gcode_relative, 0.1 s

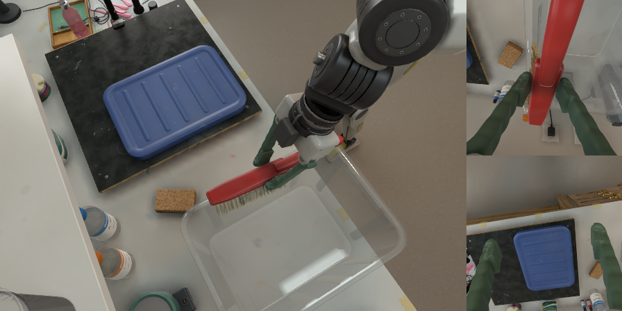R 431 -47 444, 0 0 -100, 0 100 0, 124. L 725 347 290, 38 -3 -92, 8 100 1, 35. Camera 868 507 839, -17 -37 -91, -87 49 -4

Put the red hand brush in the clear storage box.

T1 G91 G1 X-0.1 Y-0.7 Z0.0
T2 G91 G1 X4.4 Y9.0 Z-24.1 A-0.2 B0.0 C-0.4 S25.5
